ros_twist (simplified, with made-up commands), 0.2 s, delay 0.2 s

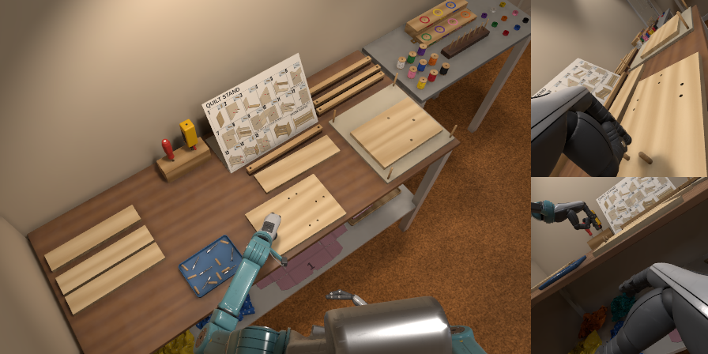R 306 51 768, -39 88 -26, 91 41 0, 96, tips 15 -12 123, 21 104 125, 4 107 125. L 519 291 901, 32 -2 -95, -94 9 -32, 0, tips 21 -44 80, 17 -47 124, 6 -44 74. Base. Camera -153 168 2397, 50 11 -86, 18 -98 -2

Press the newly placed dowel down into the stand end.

right_twist: {linear: {x: 0.000, y: 0.000, z: 0.000}, angular: {x: 0.00, y: 0.00, z: 0.00}}
right_gripper: {position: 0.096}
right_thumb: {thumb_x: 0.000, thumb_y: 0.000, thumb_z: 0.000}
right_index: {index_x: 0.000, index_y: 0.000, index_z: 0.000}
right_middle: {middle_x: 0.000, middle_y: 0.000, middle_z: 0.000}
left_twist: {linear: {x: -0.001, y: -0.002, z: -0.052}, angular: {x: -0.03, y: -0.01, z: 0.01}}
left_gripper: {position: 0.000}
left_thumb: {thumb_x: 0.000, thumb_y: 0.000, thumb_z: 0.000}
left_index: {index_x: 0.000, index_y: 0.000, index_z: 0.000}
left_middle: {middle_x: 0.000, middle_y: 0.000, middle_z: 0.000}
cmd_vel: {linear: {x: 0.000, y: 0.000}, angular: {z: 0.00}}
